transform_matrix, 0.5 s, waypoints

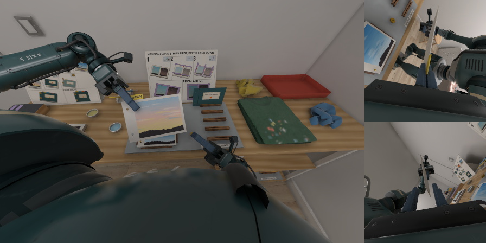R 333 70 179, 3 84 54, 59 42 -69, 36. L 305 270 276, -21 -75 -62, -58 -41 70, 2. Base. Head 22 50. Camera 101 29 537, 60 24 -77, 38 -93 0
right matrix: 0.806 0.591 0.033 0.333 -0.339 0.416 0.844 0.070 0.485 -0.691 0.535 0.179; gripper: 0.036
left matrix: 0.785 -0.583 -0.209 0.305 -0.509 -0.415 -0.754 0.270 0.353 0.699 -0.622 0.276; gripper: 0.002
base: 0.000 0.000 0.000
head: 0.385 0.872

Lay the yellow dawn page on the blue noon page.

right matrix: 0.806 0.591 0.033 0.335 -0.339 0.416 0.844 0.117 0.485 -0.692 0.535 0.209
left matrix: 0.785 -0.582 -0.211 0.305 -0.509 -0.413 -0.755 0.270 0.352 0.701 -0.621 0.276; gripper: 0.000
head: 0.384 0.871
